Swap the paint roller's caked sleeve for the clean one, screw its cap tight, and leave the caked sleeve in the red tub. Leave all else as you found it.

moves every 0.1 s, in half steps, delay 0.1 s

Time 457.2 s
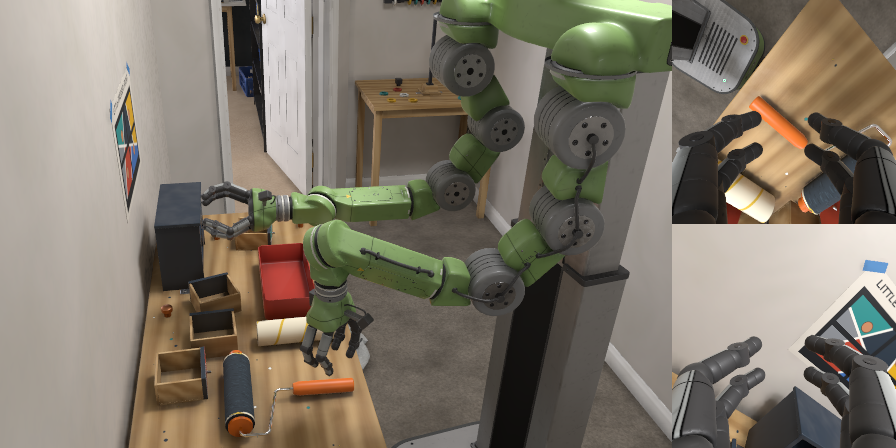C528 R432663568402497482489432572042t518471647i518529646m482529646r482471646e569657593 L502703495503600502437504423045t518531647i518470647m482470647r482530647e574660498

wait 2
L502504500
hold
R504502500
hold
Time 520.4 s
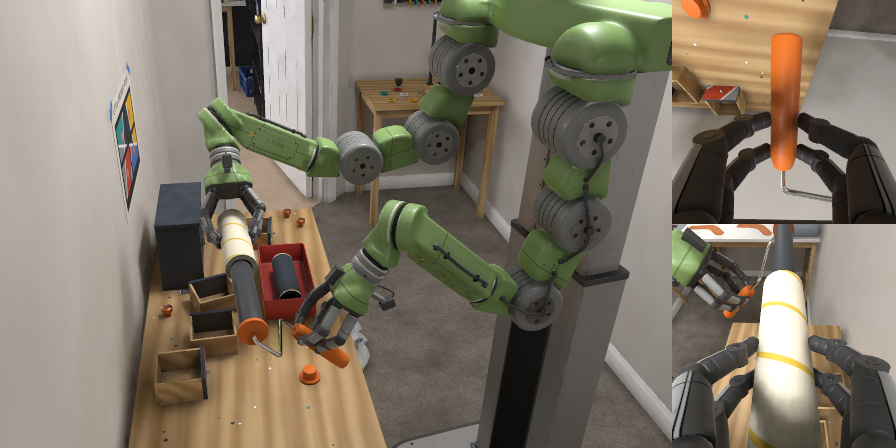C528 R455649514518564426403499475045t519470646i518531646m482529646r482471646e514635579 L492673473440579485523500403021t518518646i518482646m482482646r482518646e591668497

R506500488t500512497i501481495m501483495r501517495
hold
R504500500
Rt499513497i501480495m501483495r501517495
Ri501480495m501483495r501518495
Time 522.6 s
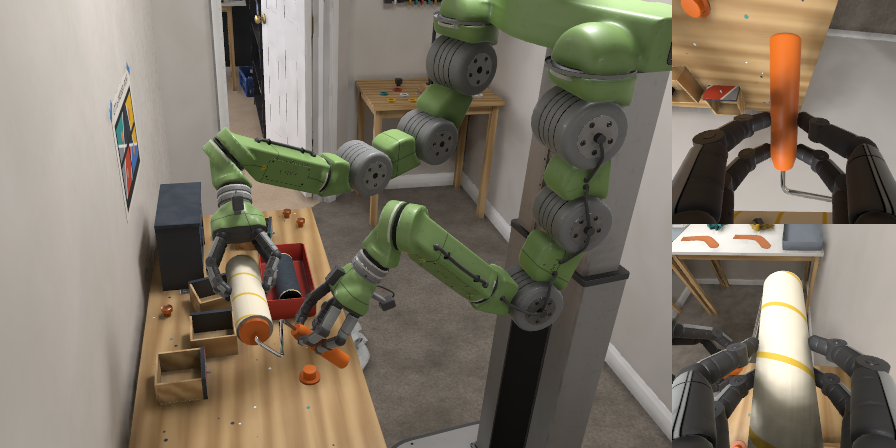C528 R466648472518564425403499476045t518470646i518531646m482529646r482471646e516631559 L492673473440579485523500403021t519518646i518481646m482482646r482519646e592668497

Ri501481495m501483496r501516496
Ri501481495m501483495r501516496
Rt500509498i501486497m501487497r501512497
Rt500503499i500495499m500496499r500504499
Rt500499500i500501500m500501500r500499500
Rt500499500i500501500m500501500r500499500
Rt500498500i500501500m500501500r500498500
Rt500498500i500502500m500502500r500498500
Rt500494500i500505500m500506500r500493500
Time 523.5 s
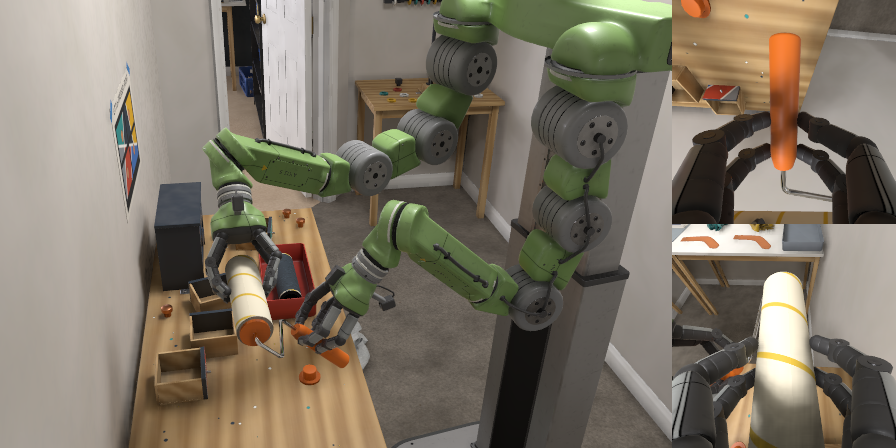C528 R466648472518564425403499476050t518467646i518533646m482532646r482469646e516631559 L492673473440579485524500403021t519518646i518481646m482482646r482519646e592668497

R502494502t500491500i500509500m500512500r500490500
R500486506m500511500
R499476516m500506500r500494500
R495468528m500501500
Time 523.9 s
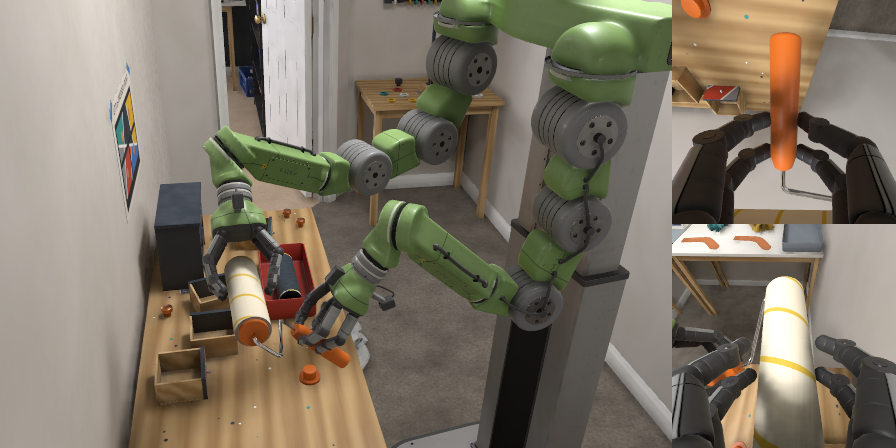C528 R466646472518564425403499476066t518459646i518541647m482543646r482460646e516630559 L492673473440579485523500403021t519518646i518481646m482482646r482518646e591668497

R490468550
R484474575
R481488595500496502500e491504542
R479502605502494506500e491508546
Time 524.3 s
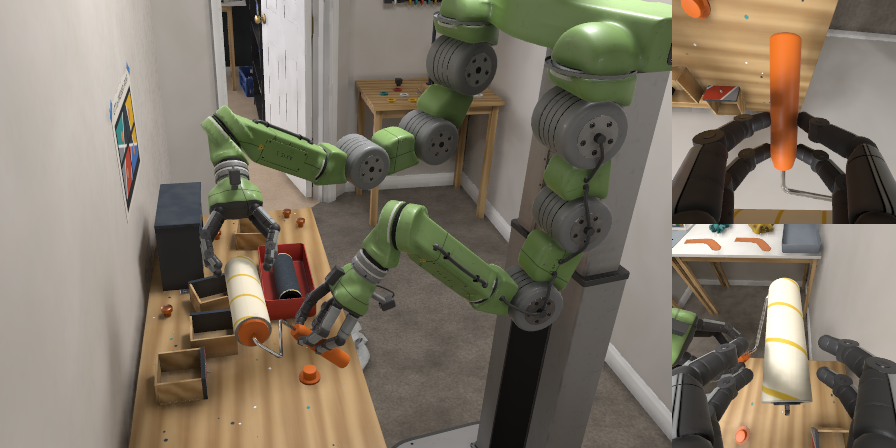C528 R462640488518564425403498475068t518458646i518542646m482543646r482458646e514630566 L492673473440579485523500403021t519518646i518481646m482482646r482518646e591668497

R487526598507486516500e499514540
R501550584511476526500e511520530
R514572562517464535500e521528515
R525588543521456545500e526540503 Le498502500
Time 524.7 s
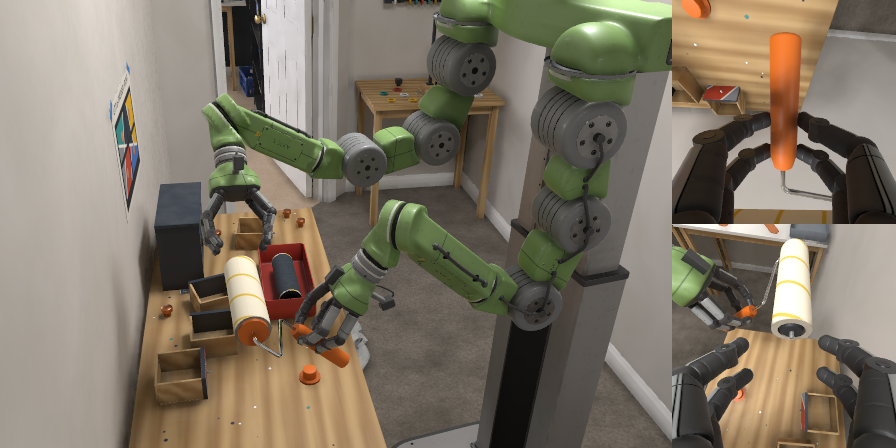C528 R461647505517570431408486463068t518458646i518542646m482543646r482458646e517635573 L492673473440579485523500403021t519518646i518481646m482482646r482518646e591668497

R533600533524450547500
R537600527523446545500
R539604521525440543500
R540608515527436539500
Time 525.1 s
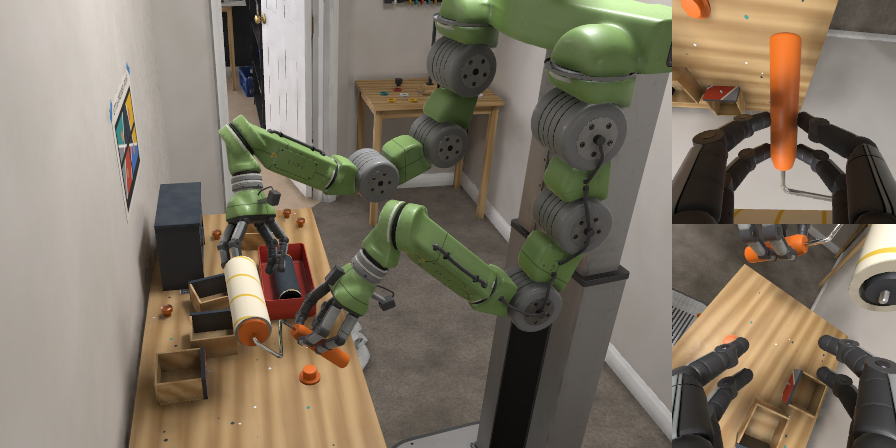C528 R468672513512588454444468424068t518458646i518542646m482543646r482458646e525646573 L492673473440579485523500403021t519518646i518481646m482482646r482518646e591668497

R544610509529434535500
R546608503529434533500
R546606497529432529500
R544598491529434523500
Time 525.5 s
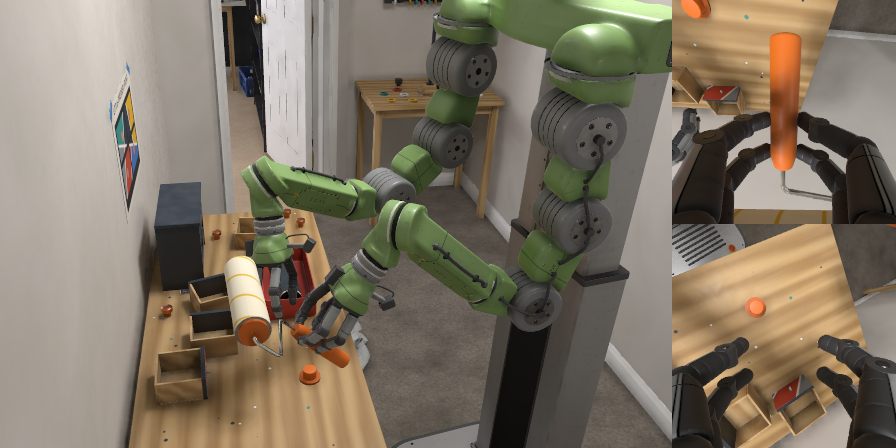C528 R478696514507598479496479402068t518458646i518542646m482543646r482458646e535655570 L492673473440579485523500403021t519518646i518481646m482482646r482518646e591668497

R542588489527442517500
R538578487522450513500
R528556489516464509500
R518534493510478506500
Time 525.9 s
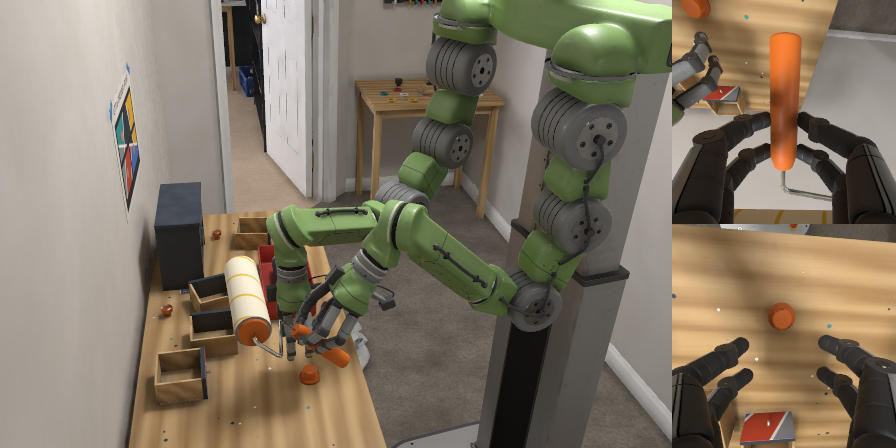C528 R484711512502600497532496405068t518458646i518542646m482543646r482458646e540659566 L492673473440579485523500403021t519518646i518481646m482482646r482518646e591668497

R508516498504490502500
hold
hold
hold
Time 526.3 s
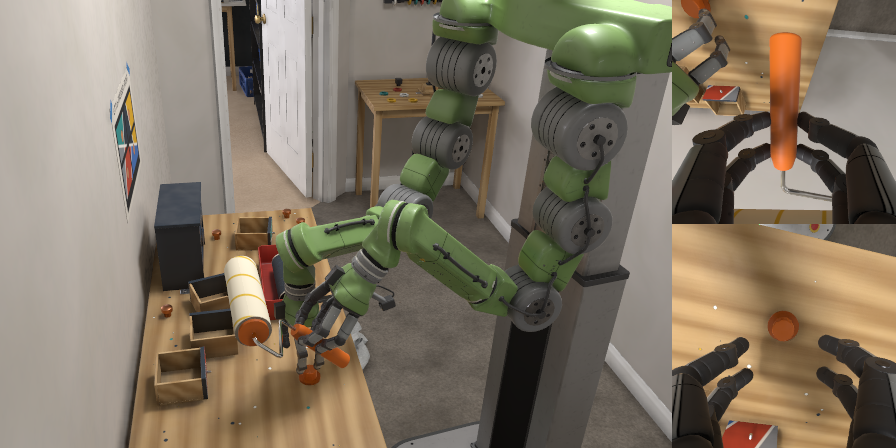C528 R486714512500600500539500408068t518458646i518542646m482543646r482458646e540659565 L492673473440579485523500403021t519518646i518481646m482482646r482518646e591668497

hold
R502508500t500503500i500497500m500497500r500503500
R502520500t500508500i500491500m500491500r500509500
R500534500t500512500i500488500m500488500r500512500
R500542500t500508500i500492500m500492500r500507500
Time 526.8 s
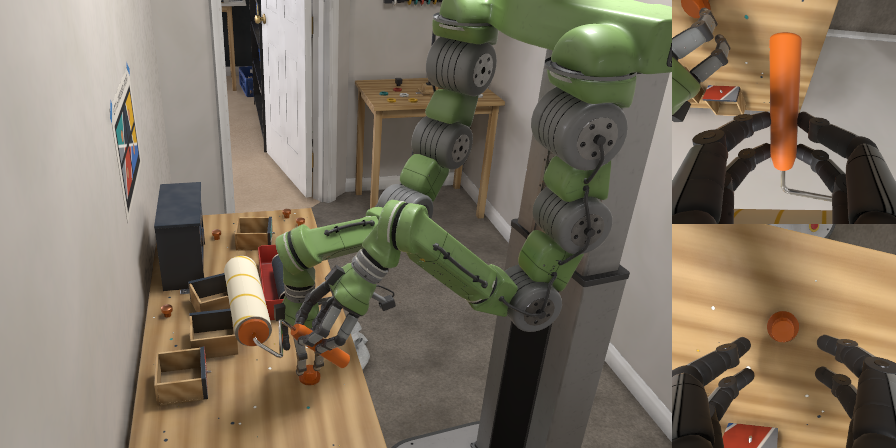C528 R486717512501600500538500408058t518463646i518537646m482538646r482463646e540659565 L492673473440579485523500403021t519518646i518481646m482482646r482518646e591668497

R502544502t500507499i500489498m500489498r500510498
R502538502t500501500i500498500m500499500r500501500 Lt499477489i501534483r501463478
R502528502t500502500i500497500m500497500r500503500
R502518500t500512498i500484497m500484497r500516497
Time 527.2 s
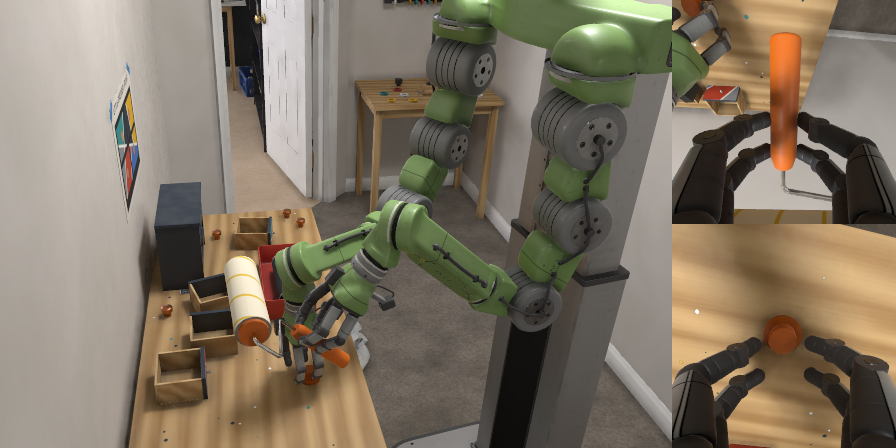C528 R486726512501600500538500408042t518471646i518528646m482529646r482471646e540660565 L492673473440579485523500403021t519518646i518481646m482482646r482518646e591668497

Rt500501501i500499501m500499501r500501501
Rt500505499i500494499m500493499r500506499
Rt500495502i500508502m500507502r500493502
R502502502t500496501i500506501r500495501
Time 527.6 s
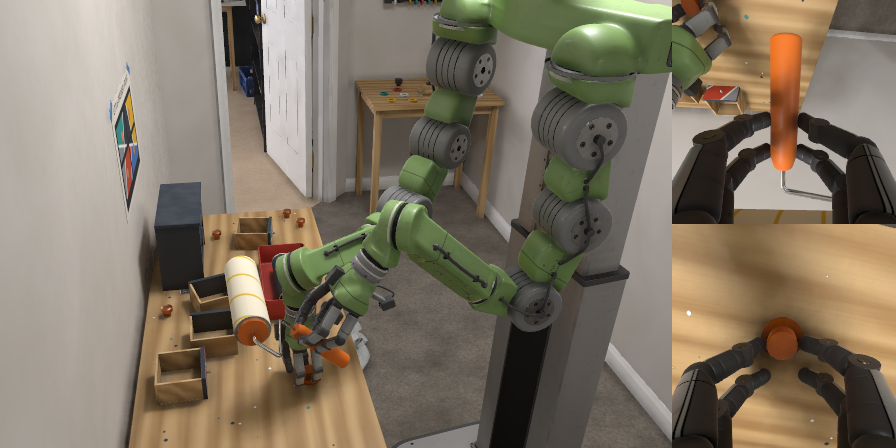C528 R486727512501600500538500408030t518476646i518522646m482522645r482478645e540660565 L492673473440579485523500403021t518518646i518481646m482481646r482518646e591668497

Rt500501501i500499501m500500501r500500501
R500502502500498502500t500509500i500490500m500491500r500509500
R500502504t500513500i500488500m500488500r500511500
Rt500503500i500498500m500498500r500502500
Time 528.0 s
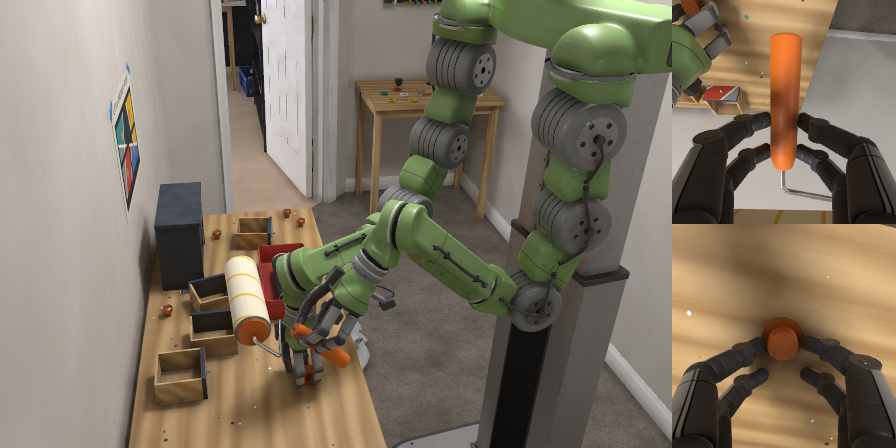C528 R485728512500600500539500408026t518479647i518521647m482519647r482481646e541660566 L492673473440579485523500403021t518518646i518481646m482481646r482518646e591668497

Rt500510495i500484493m500488495r500512495
R502504502t500519490i500470484m500476487r500524487
Rt500526487i500462479m500468482r500532482
Ri500464481m500479488r500521488
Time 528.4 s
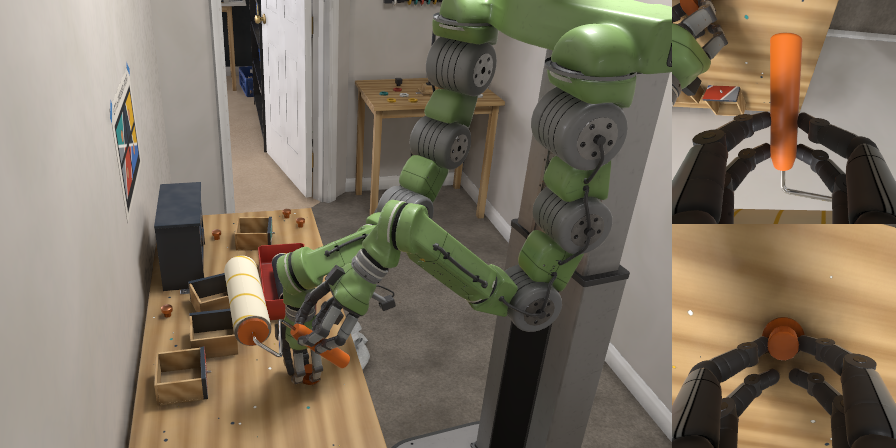C528 R485728512500600500539500408023t518480646i518519646m482505640r482494640e541660566 L492673473440579485523500403021t518518646i518481646m482481646r482518646e591668497

R502500500t500528487i500462480m500479489r500521489
R502492500r500520489
R502482500
R502468500
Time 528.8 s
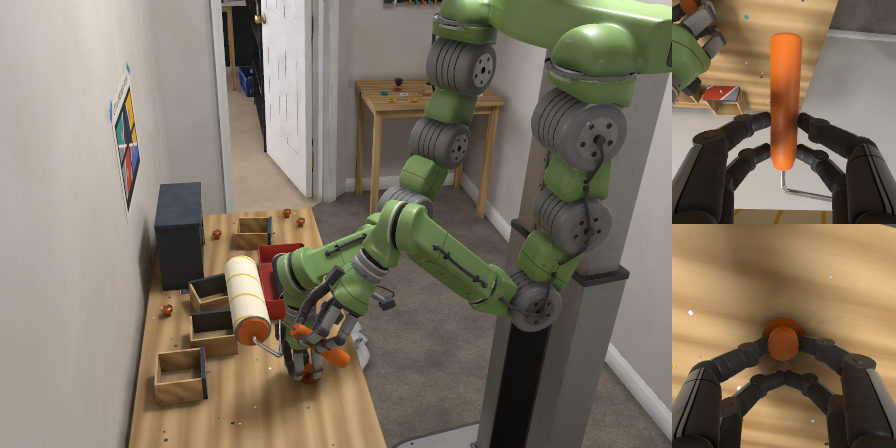C528 R485726512500600500539500408022t518481646i518519646m482505641r482495641e541660566 L492673473440579485523500403021t518518646i518481646m482481646r482518646e591668497

R500452502498500500500
R496436502492494500500
R492426502486484498500
R484420501474470497500
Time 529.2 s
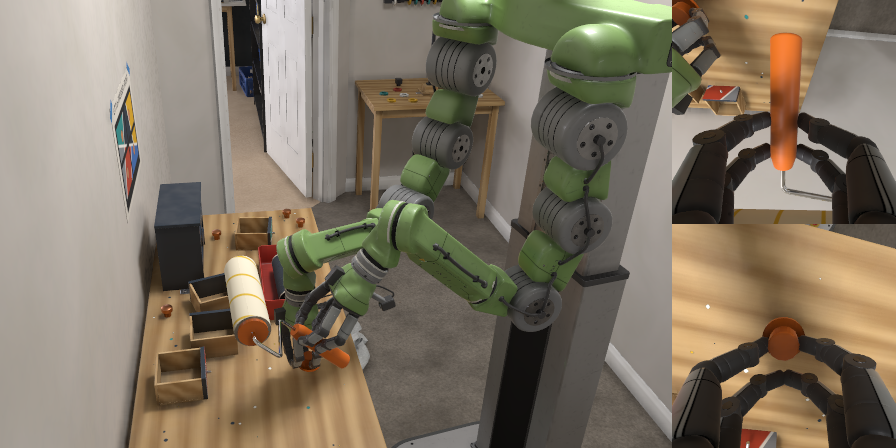C528 R485715512499600496542496410022t518481646i518519646m482505641r482495641e541660568 L492673473440579485523500403021t518518646i518481646m482481646r482518646e591668497

R474418501460458495500
R468418503448450498500
R464418501442446504500
R462418501438446510500
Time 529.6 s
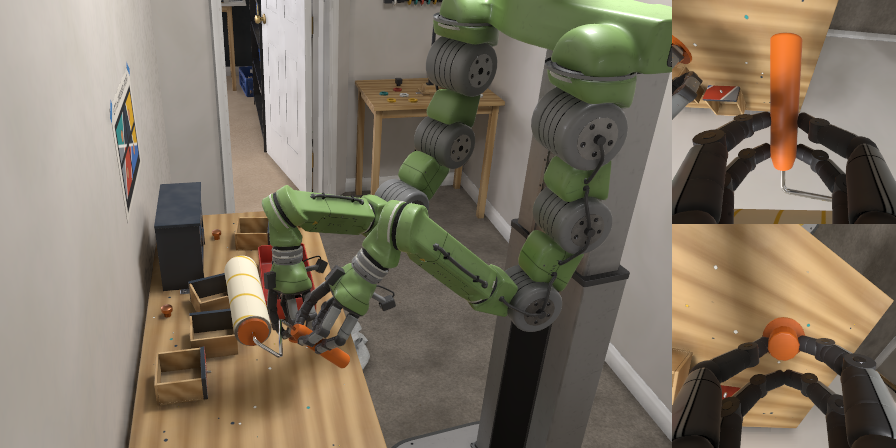C528 R478694511509591460572467439022t518481646i518519646m482505641r482495641e536658574 L492673473440579485523500403021t518518646i518481646m482481646r482518646e591668497

R462416501436448516500
R464418499435452520500
R464420499433456524500
R464420499431462530500
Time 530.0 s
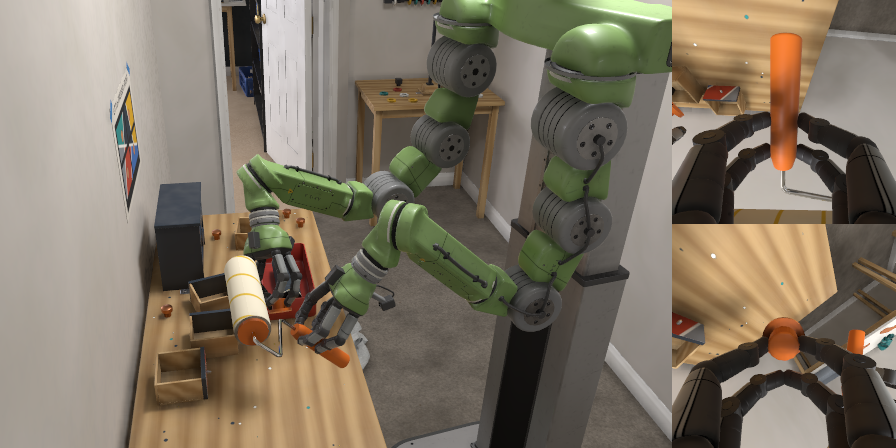C528 R470675510518565426592461489022t518481646i518519646m482505641r482495641e528656580 L492673473440579485523500403021t518518646i518481646m482481646r482518646e591668497

R464418497431468534500
R466420497429474538500
R468422495429480540500
R472430491437486536500
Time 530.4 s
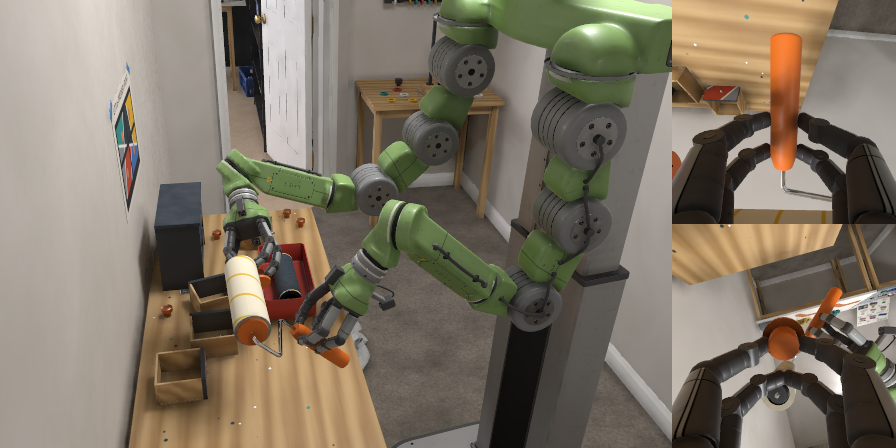C528 R462656508523525406597492522022t518481646i518519646m482505641r482495641e521654583 L492673473440579485523500403021t518518646i518481646m482481646r482518646e591668497

R477442483447492532500
R489460474461496523500
R499478470476498513500
R505490476490500506500
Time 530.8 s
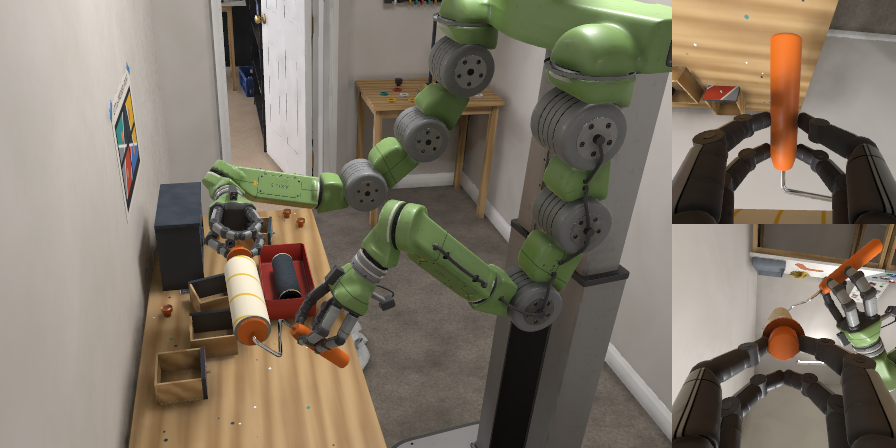C528 R458646504526502403595515526022t518481646i518519646m482505641r482495641e517651581 L492673473440579485523500403021t518518646i518481646m482481646r482518646e591668497

R507498482
hold
R504502498
hold
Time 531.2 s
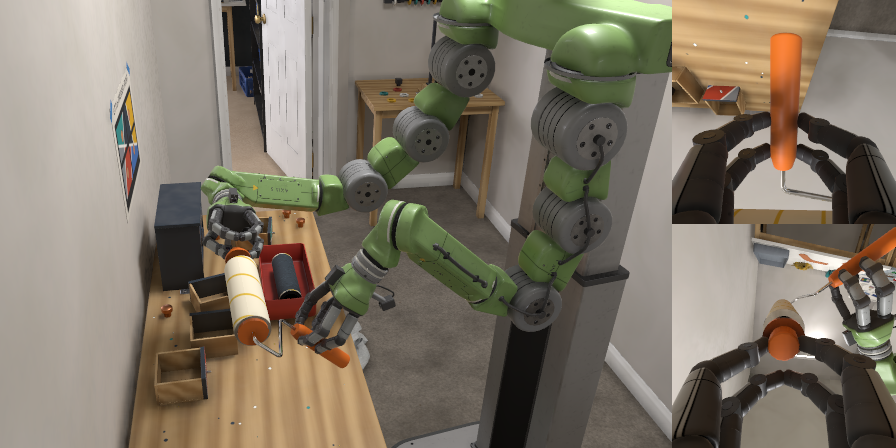C528 R459645501525500403595518525022t518481646i518519646m482505641r482495641e518652580 L492673473440579485523500403021t518518646i518481646m482481646r482518646e591668497

hold
R504498496498500500500
R506498490
R507500484
R509500482500502500500
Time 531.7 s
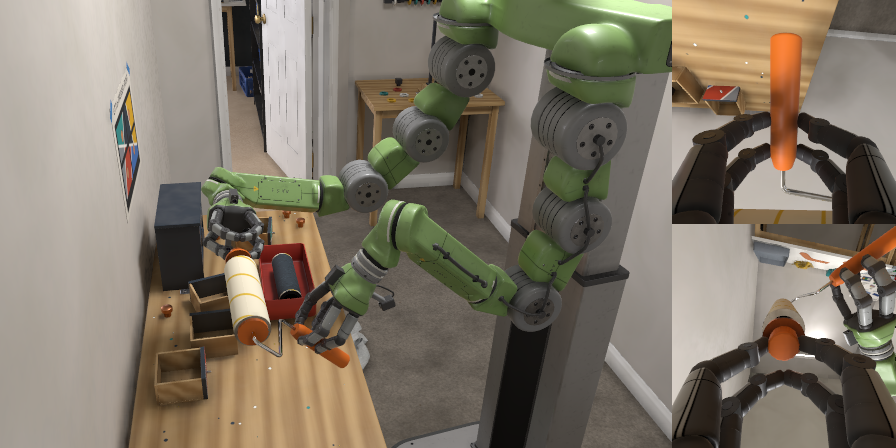C528 R459645499525499403595518525022t518481646i518519646m482505641r482495641e518652579 L492673473440579485523500403021t518518646i518481646m482481646r482518646e591668497

R509500482
R507500484
R506500490
R504500494
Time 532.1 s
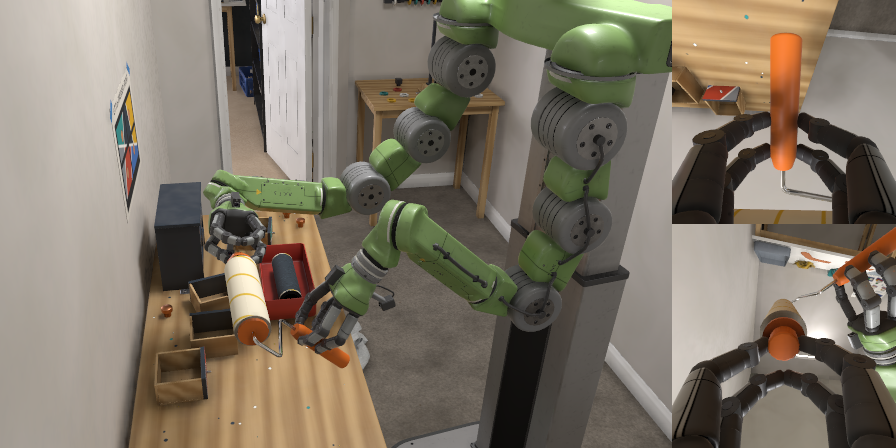C528 R460644495524499403595518524022t518481646i518520646m482505641r482495641e519652578 L492673473440579485523500403021t518518646i518481646m482482646r482518646e591668497

hold
hold
hold
R502502500502500494500
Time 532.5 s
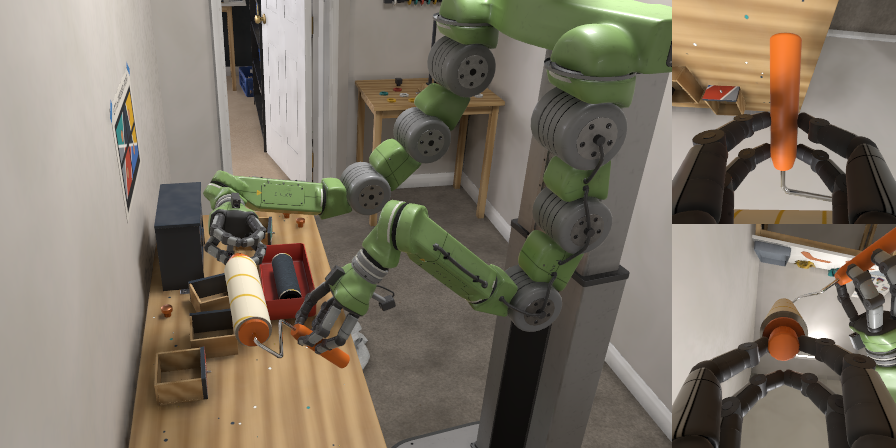C528 R460644495524499403595518524022t518481646i518519646m482505641r482495641e519652578 L492673473440579485524500403021t518518646i518481646m482482646r482518646e591668497

R502502498502498486500
R500500498503498480500
R498500498507500472500
R496500498511500460500
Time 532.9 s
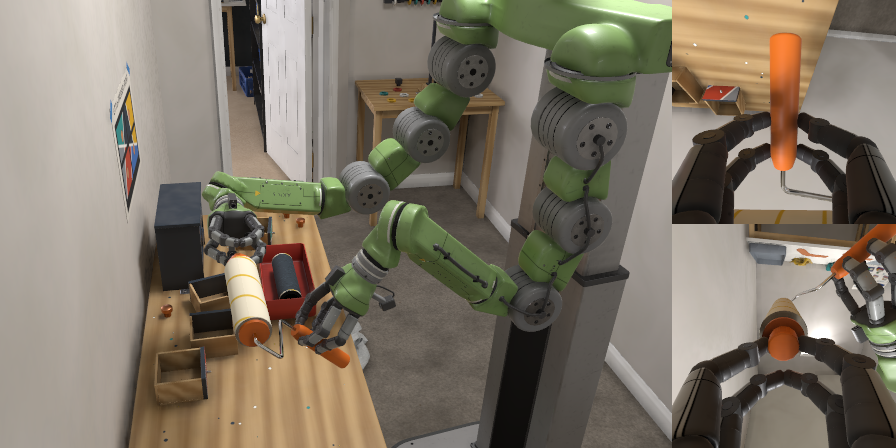C528 R459644494524499403597498524022t518481646i518519646m482505641r482495641e518651578 L492673473440579485524500403021t518518646i518481646m482482646r482519646e591668497

R494502498514498446500
R490504496520498423500
R488508496525500403500
R488510496527500393500
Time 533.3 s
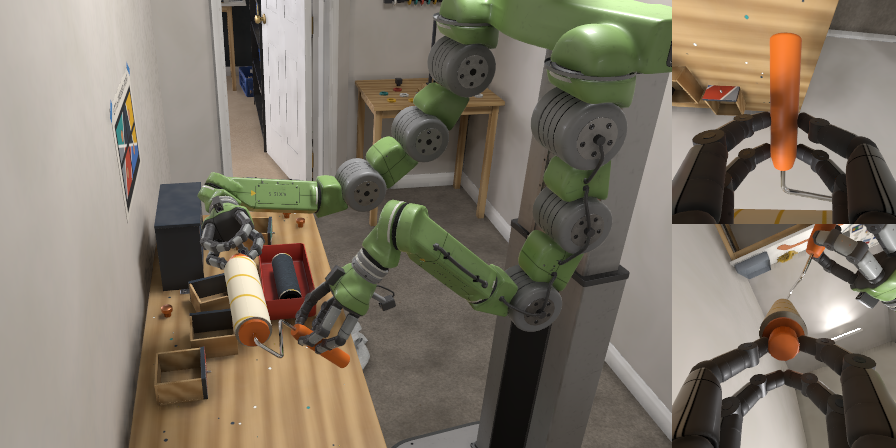C528 R457645494524499403576439520022t518481646i518519646m482505641r482495641e516649577 L492673473440579485524500403021t518518646i518481646m482482646r482518646e591668497

R490514496528498389500
R494516496528498391500
R496518498528498391500
R500520500526500389500
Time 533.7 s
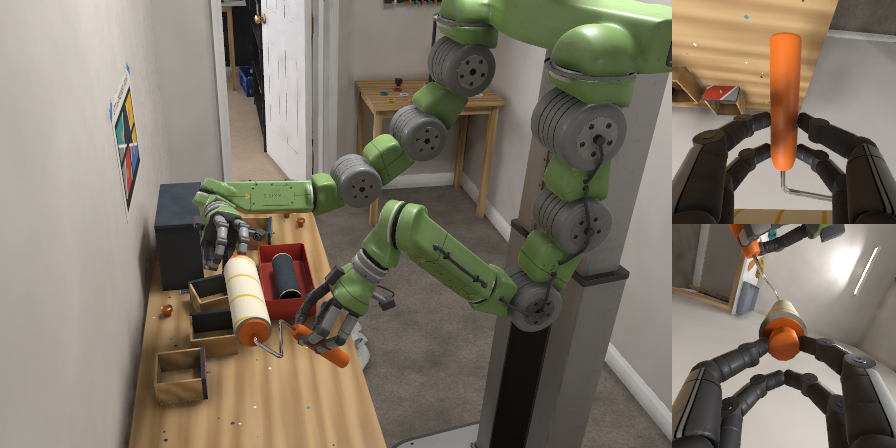C528 R455649493525499403505400502022t518481646i518520646m482505641r482495641e513646576 L492673473440579485524500403021t518518646i518481646m482482646r482518646e591668497

R504520500528500389500
R508518502528498391500
R512516502526498391500e508510502 Le502498500
R516516503528500391500
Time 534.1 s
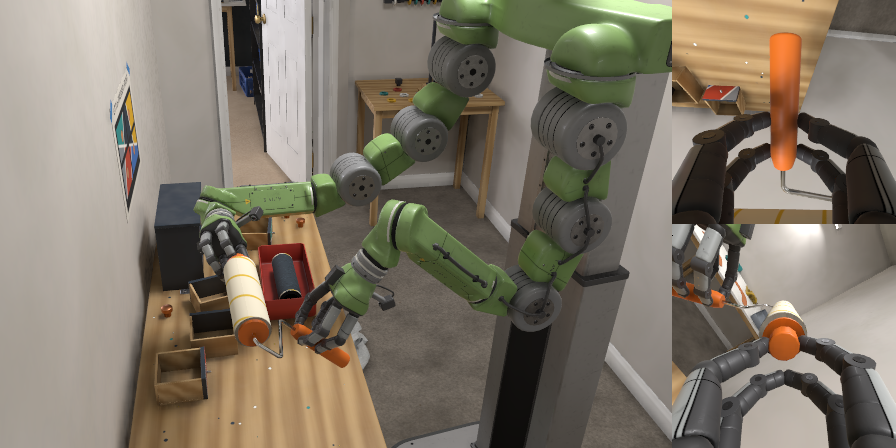C528 R456653494525499403430431483022t518481646i518520646m482505641r482495641e514647576 L492673473440579485524500403021t518518646i518481646m482482646r482518646e591668497

R518512503528498391500
R520508505528498389500
R520506505528500389500
R520502505528500391500
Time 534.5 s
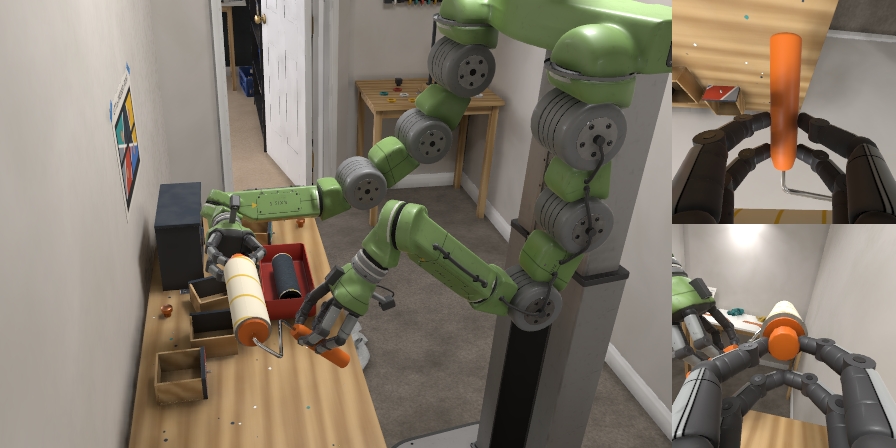C528 R459654495524499403403499476022t518481646i518520646m482505641r482495641e518649578 L492673473440579485524500403021t518518646i518481646m482482646r482518646e591668497

R522496505526498391500
R520492503526498391500e516510503 Le502498500
R518490503526498391500
R514488504528498389500
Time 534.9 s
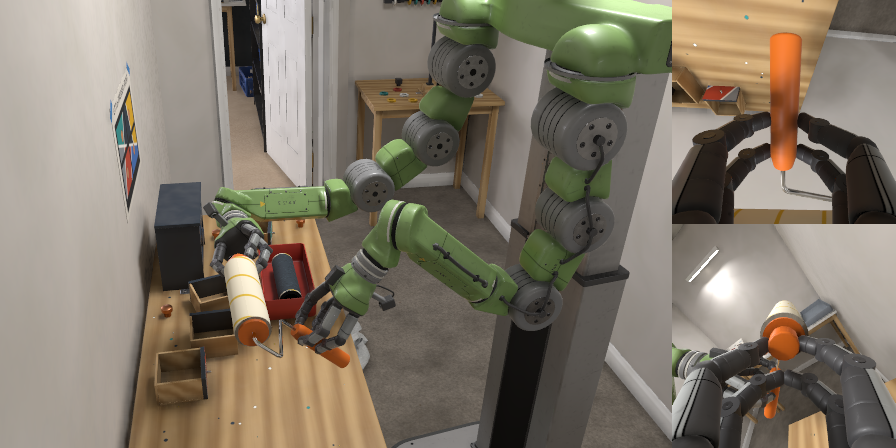C528 R463652496524499403444581485022t518481646i518520646m482505641r482495641e522651579 L492673473440579485523500403021t518518646i518481646m482482646r482518646e591668497

R510484504528498391500
R508482502526498391500i499461479m500479487r500521488
R506484502525498397500
R504490500516498435500
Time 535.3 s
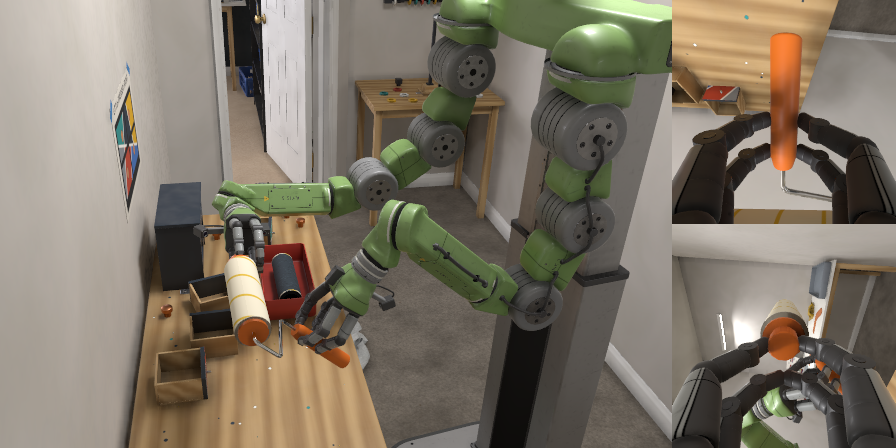C528 R464649496525499403510599501022t518481646i518520646m482505641r482495641e523649579 L492673473440579485523500403021t518518646i518481646m482482646r482518646e591668497

R502498500i499461479
Ri499461479
R502502500500500500500i499461479
Ri499461479
Rt501520491i499470486m500484491r500516491
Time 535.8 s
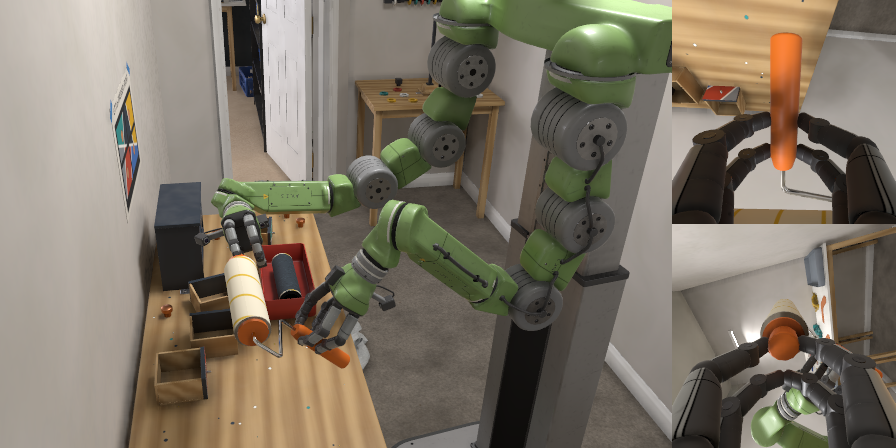C528 R464648496525499403520598504022t518481646i518520646m482505641r482495641e523649579 L492673473440579485523500403021t518518646i518481646m482482646r482518646e591668497

R504502500500500502500t500507498i500489497m500494498r500506498
R502502500500500506500t500499500i500500501m500501500r500499500
R502502498498500512500i500501500r500499500
R502504498497500522500t500499499i500502499m500501499r500499499
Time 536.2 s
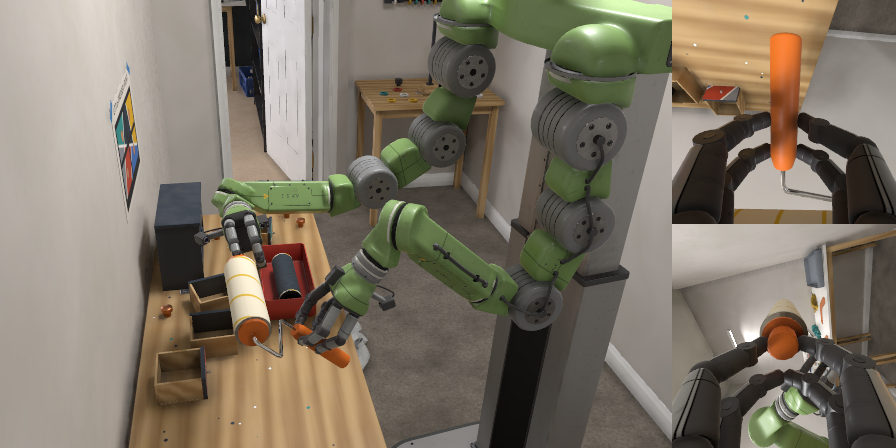C528 R464649496525500403516599504027t518478647i518521647m482507642r482493642e522649579 L492673473440579485523500403021t518518646i518481646m482482646r482518646e591668497

R502508500488500552500t500499500i500502500m500502500r500498500
R500514500479500587500t500495500i500506500m500508501r500492501
R498516500473500601500t500493500i500508500m500515503r500486503 Li501534482r501464479
R494514498473500605500t500495500i500508500m500516504r500485504
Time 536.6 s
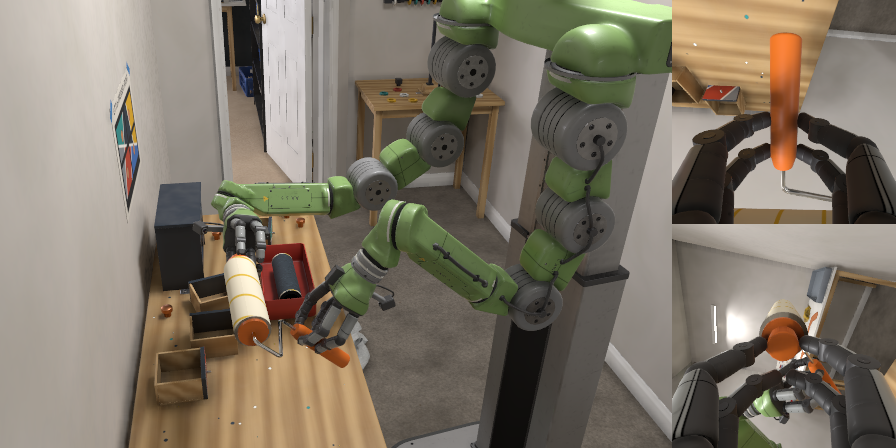C528 R463652495525500403452587488039t518472646i518528647m482517644r482483644e522650579 L492673473440579485523500403021t518518646i518481646m482481646r482518646e591668497

R492514498473500605500t500499500i500502500m500512503r500489503
R490512498473500605500i500499500m500507502r500493502
R488508498473500603500m500504501r500496501
R488506496473500603500
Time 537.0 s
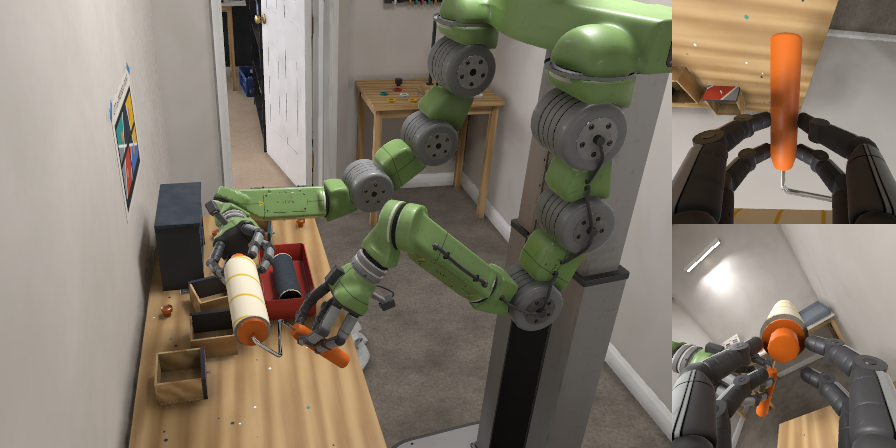C528 R461654495525500403406524476040t518472646i518528647m482526646r482474646e519650578 L492673473440579485523500403021t518518646i518481646m482481646r482518646e591668497

R488504496475500605500
R486500496475500605500
R486494498473500605500
R488492498473500605500
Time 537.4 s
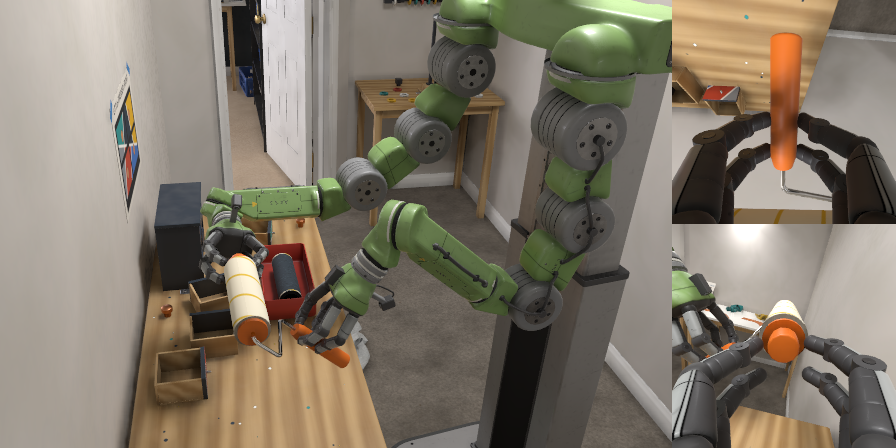C528 R458653494525500403414455478040t518472646i518528647m482527647r482473646e516649577 L492673473440579485523500403021t518518646i518481646m482481646r482518646e591668497

R490490498473500605500
R492488498473500605500
R496484498473500603500
R500484500473500603500
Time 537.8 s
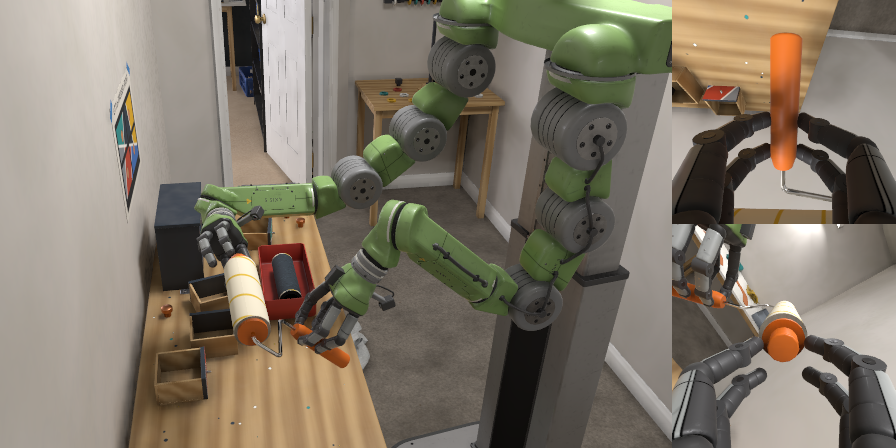C528 R455651493525500403472404493040t518472646i518528647m482527647r482473646e514648576 L492673473440579485523500403021t518518646i518481646m482481646r482518646e591668497

R502482500473500605500
R504484502473500605500
R508486502473500605500
R510488504473500605500
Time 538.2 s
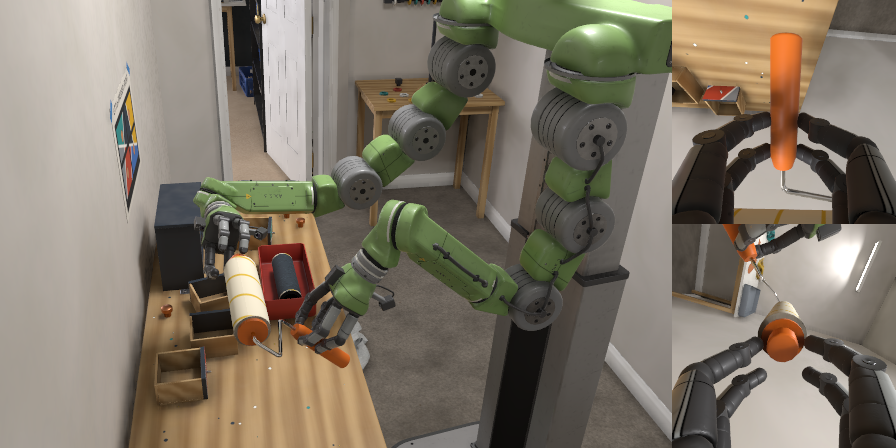C528 R456647493525500403549414512040t518472646i518528647m482527647r482473646e514648576 L492673473440579485523500403021t518518646i518481646m482481646r482518646e591668497

R514490504473500603500
R516490503473500603500
R518494503473500603500
R518498505475500597500
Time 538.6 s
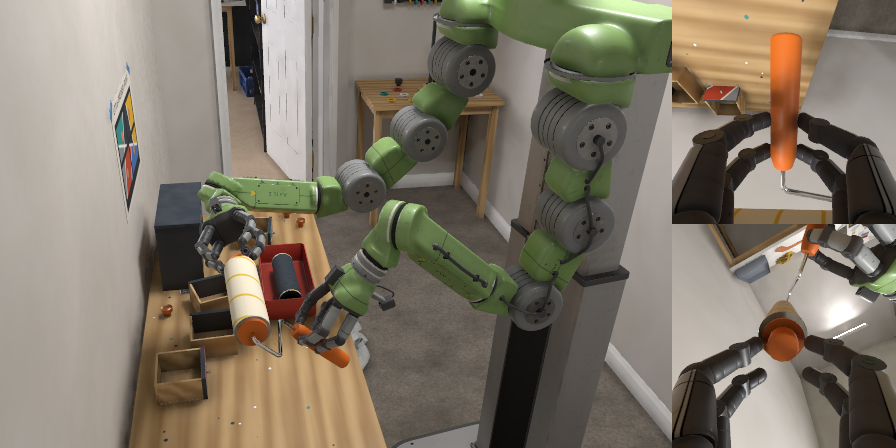C528 R459645494525500403594477524040t518472646i518528647m482527647r482473646e517651577 L492673473440579485523500403021t518518646i518481646m482481646r482518646e591668497

R512500504484500561500
R504500502495500522500
hold
hold
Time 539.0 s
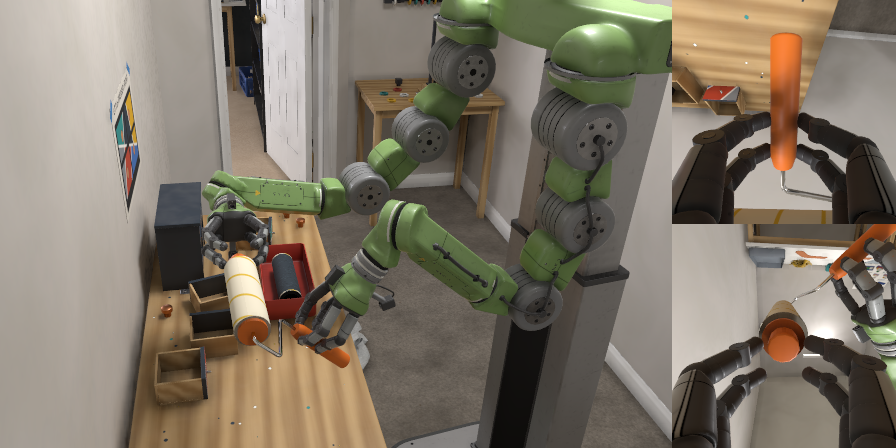C528 R460645494525500403597505524040t518472646i518528647m482527647r482473646e518652578 L492673473440579485523500403021t518518646i518481646m482481646r482518646e591668497

R502500500500500498500t500502500i500497500m500497500r500502500
Rt500508500i500492500m500492500r500508500
R502498502t500511500i500488500m500488500r500511500
R500500502498500498500t500511500i500488500m500489500r500511500
R500500502500500496500t500503498i500492497m500494498r500505498
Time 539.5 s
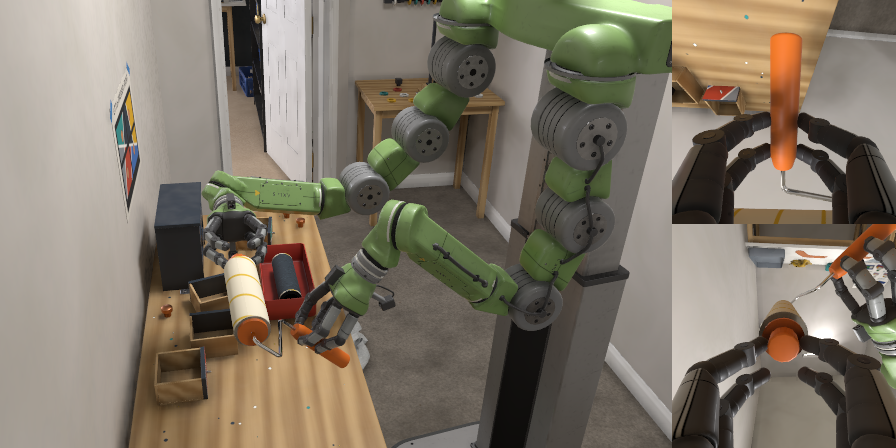C528 R460645495525499403597504525028t518479647i518523648m482517647r482483647e518652577 L492673473440579485523500403021t518518646i518481646m482482646r482518646e591668497

R500500500504500488500t500513494i500477490m500483492r500516492
R494500498512500452500t500522488i500464481m500473483r500527484
R488504496521500413500t500525488i500462479m500474484r500526485
R486506496525500395500m500482489r500519489
